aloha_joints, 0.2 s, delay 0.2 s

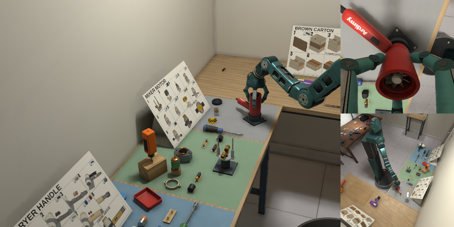R joints 47 30 82 9 -72 167, 451 -376 111, 0 0 -100, -83 56 -1, 53, tips 0 -33 152, 30 17 152, -31 18 152. Torso joints 702. Base. Camera 427 1411 1134, 22 -83 -52, -97 -21 -8
[0.822, 0.522, 1.427, 0.153, -1.262, 2.922, 0.36, 0.000, -0.033, 0.152, 0.030, 0.017, 0.152, -0.031, 0.018, 0.152, 0.702, 0.000, 0.000, 0.000]

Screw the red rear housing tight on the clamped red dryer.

[0.830, 0.527, 1.419, 0.204, -1.274, 2.842, 0.38, 0.000, -0.036, 0.152, 0.031, 0.017, 0.152, -0.033, 0.019, 0.152, 0.702, 0.000, 0.000, 0.000]
